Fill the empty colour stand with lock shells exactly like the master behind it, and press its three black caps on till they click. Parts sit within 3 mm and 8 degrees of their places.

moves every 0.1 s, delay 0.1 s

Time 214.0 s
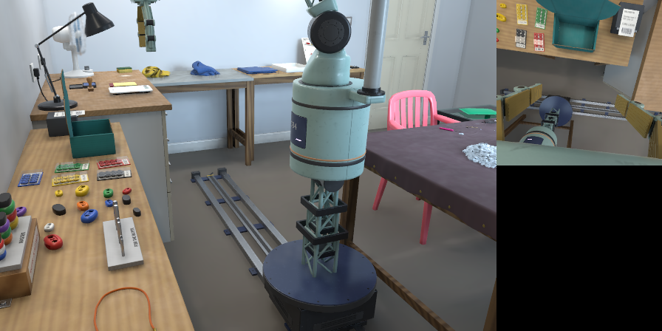C521 R407536649500600500465500594176e496375644

hold
B500503504
B500511513
B500521527
B500533541
B501543553
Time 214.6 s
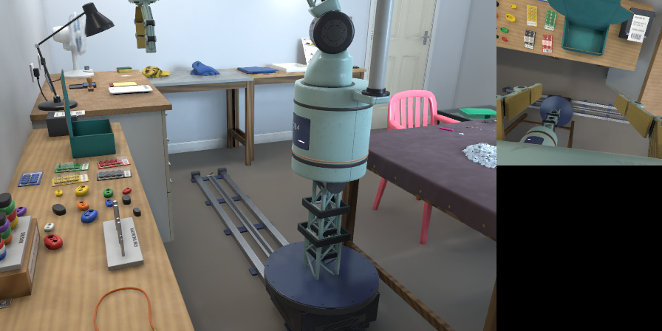C521 R409536635501600499460501592176e498375638

B504551562
B507556570
B509560575
B513561577
B517561577
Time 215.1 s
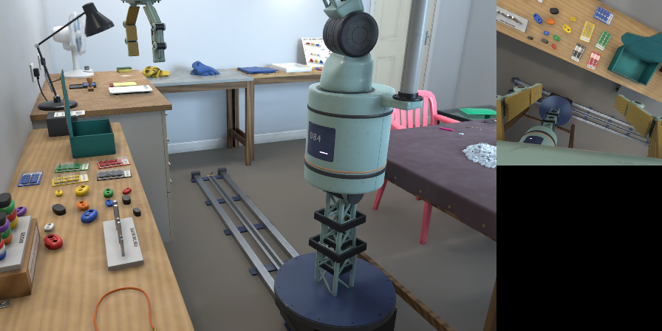C521 R425536566501600501439500579176e510375593

B519557574
B520551568
B520543560
B518534549
B515526538
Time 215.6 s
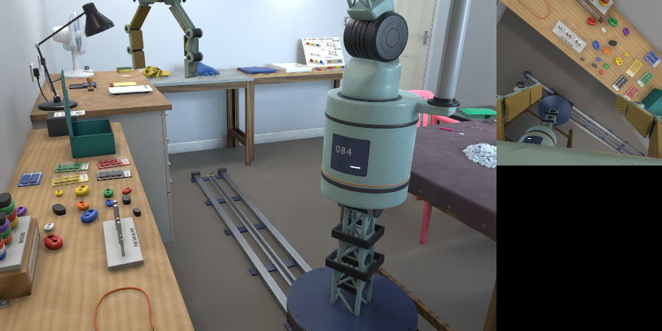C521 R451536499500600502421499562176e529375545

B510516525
B505507511
hold
hold
hold
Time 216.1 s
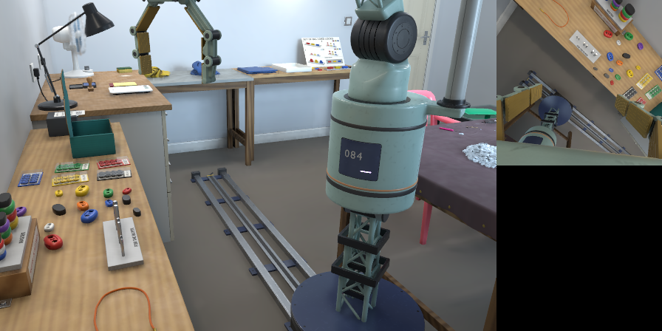C521 R459536484500600501418499557176e535375531

hold
hold
R498508499500499500500
R494518498500497500500
R489533496500494500500
